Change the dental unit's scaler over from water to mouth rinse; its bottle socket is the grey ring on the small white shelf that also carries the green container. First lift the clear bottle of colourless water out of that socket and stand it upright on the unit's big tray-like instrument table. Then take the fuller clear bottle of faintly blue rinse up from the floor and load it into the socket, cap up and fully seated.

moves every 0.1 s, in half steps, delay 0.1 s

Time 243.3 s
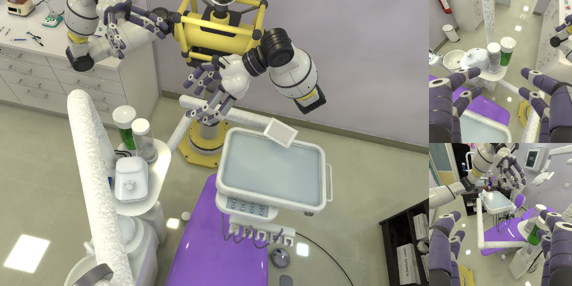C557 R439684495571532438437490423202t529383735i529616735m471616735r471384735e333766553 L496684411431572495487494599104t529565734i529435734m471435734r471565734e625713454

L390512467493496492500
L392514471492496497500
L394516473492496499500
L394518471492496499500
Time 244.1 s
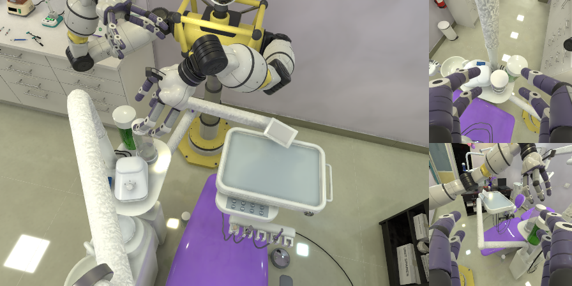C557 R439684495571532438437490423202t529383735i529616735m471616735r471384735e333766553 L454691399438578495489497599104t529565734i529435734m471435734r471565734e581696463

L480504493
L492502497
L498500498496498500500
L500498500
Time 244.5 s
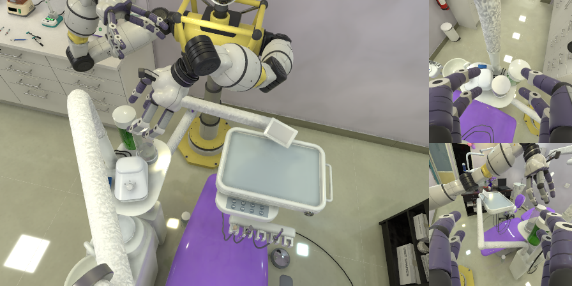C557 R439684495572532438437490423202t529383735i529616735m471616735r471384735e333766553 L451691397438578493488499599104t529565734i529435734m471435734r471565734e576695465

hold
hold
L498506500t500495500i500505500m500505500r500495500
L492512501
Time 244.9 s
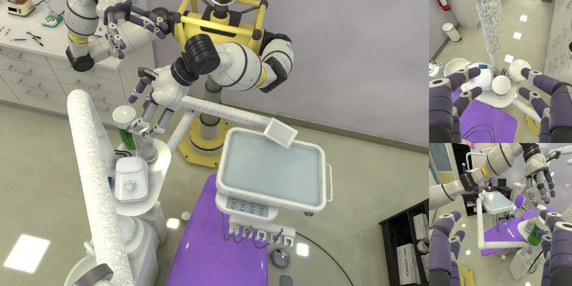C557 R439684495572532438437490423202t529383735i529616735m471616735r471384735e333766553 L451691397438578492487500599104t529565734i529436734m471436734r471565734e576695465

L486524499t500495500i500505500m500505500r500495500
L482534499t500495500i500505500m500505500r500495500e495532490
L482538499t500495500i500505500m500505500r500495500
L484536499t500497500r500496500
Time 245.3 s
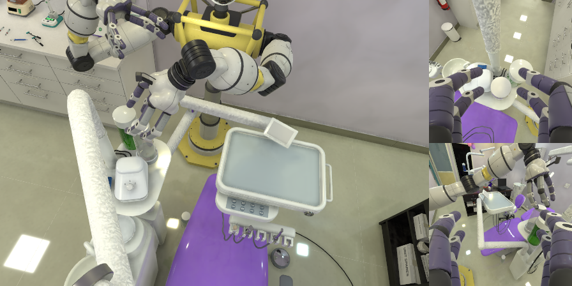C557 R439684495572532438437490423202t529383735i529616735m471616735r471384735e333766553 L447697397438578492487500599090t529558734i529442734m471442734r471558734e576699464

L488528501t500490498i500514498m500514498r500486498
L492518501t500496500i500505500m500505500r500495500
Lt500502501i500497501m500497501r500503501
L500502500
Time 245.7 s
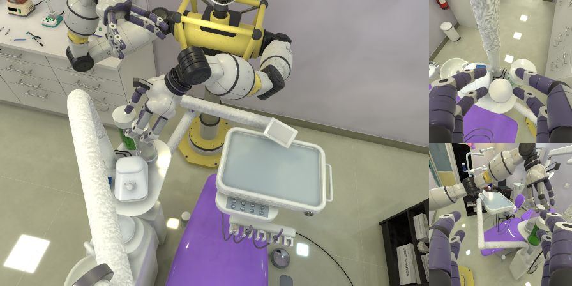C557 R439684495572532438437490423202t529383735i529616735m471616735r471384735e333766553 L445702397438578492487500599075t529551734i529451734m471451734r471550734e576703462

L500500500t500503500
Lr500501500
Lt500493500i500506500m500506500r500494500
Lt500488500i500512500m500512500r500488500
Lt500488500i500512500m500512500r500488500
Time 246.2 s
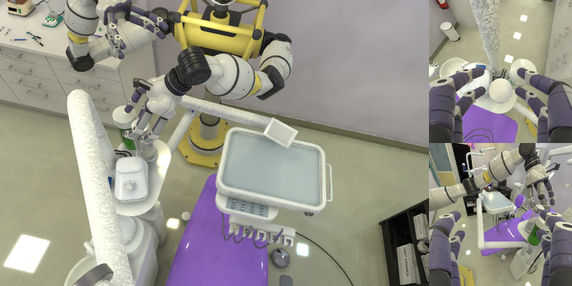C557 R439684495572532438437490423202t529383735i529616735m471616735r471384735e333766554 L445702397438578492487500599081t529553735i529446735m471446735r471554735e575703462

Lt500488500i500513500m500513500r500487500
Lt500497499i500505499m500505499r500495499
Lt500493497i500512496m500514496r500486496
Lt500486495i500522492m500526491r500473491
